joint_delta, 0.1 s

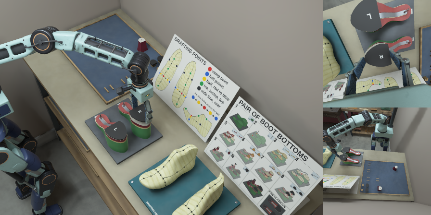R joints 32 63 -34 43 31 80 -55, 520 -467 148, 0 1 -100, 0 100 1, 87. Torso joints 412. Base. Camera 8 -1260 1323, 39 50 -77, 79 -61 1

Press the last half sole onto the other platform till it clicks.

R506505501495501497498487 B500500500
